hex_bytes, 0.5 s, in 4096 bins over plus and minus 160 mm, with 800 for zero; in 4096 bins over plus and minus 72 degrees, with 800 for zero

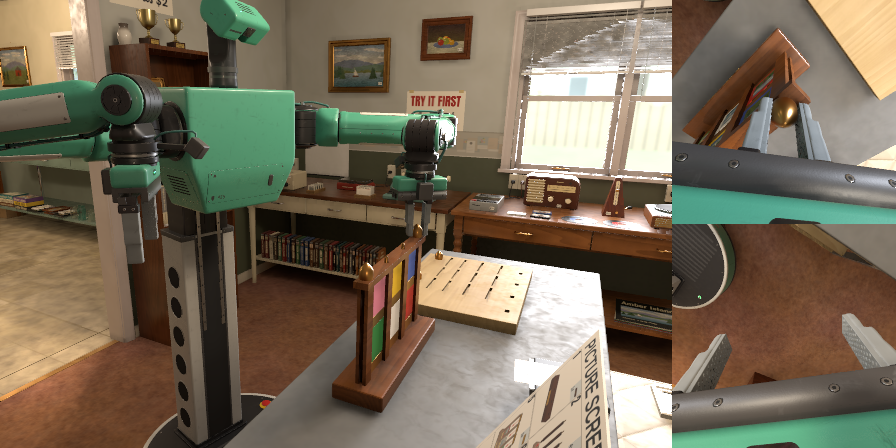R -289 206 671, 0 100 0, 20 0 -98, 110. L 185 274 1007, 0 100 0, 99 0 17, 24. Base. Camera 527, 0 25 97, 100 -1 0

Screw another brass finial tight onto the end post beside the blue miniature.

8028018018008008000007FC7FA80180080180CA62800800800
